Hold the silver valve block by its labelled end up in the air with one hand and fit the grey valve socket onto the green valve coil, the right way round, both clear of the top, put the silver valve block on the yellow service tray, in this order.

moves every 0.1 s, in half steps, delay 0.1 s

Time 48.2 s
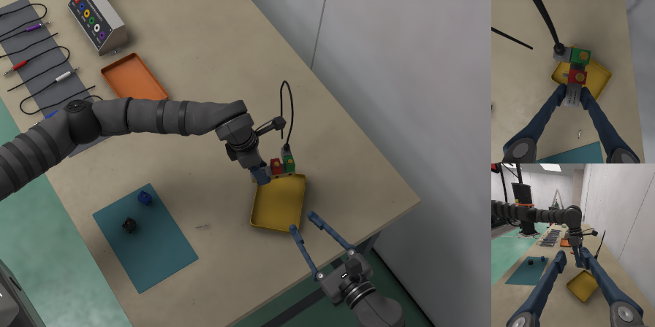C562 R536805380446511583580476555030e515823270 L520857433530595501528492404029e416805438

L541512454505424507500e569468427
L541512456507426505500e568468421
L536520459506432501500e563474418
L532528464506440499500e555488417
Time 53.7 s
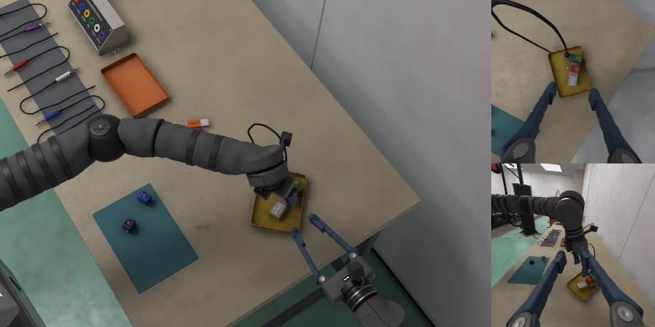C562 R536804379445511583580476555030e515823269 L527847417517596523583499445070e434787418

hold
hold
hold
hold
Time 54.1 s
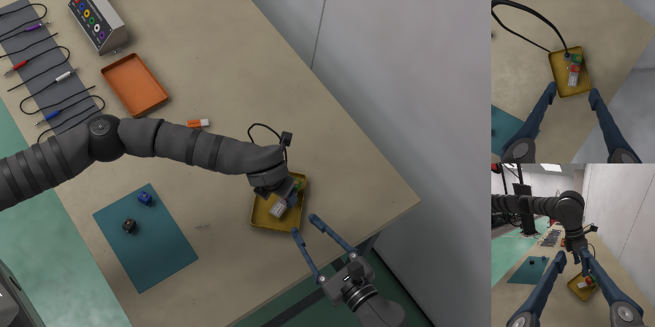C562 R536804379445511583580476555030e515823269 L527847417517596523583499445070e434787418

hold
hold
hold
hold
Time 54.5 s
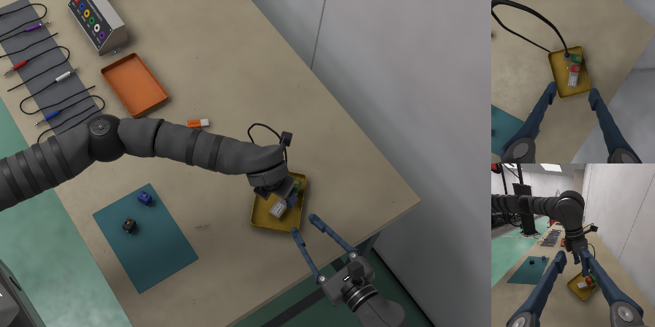C562 R536804379445511583580476555030e515823269 L527847417517596523583499445070e434787418

done
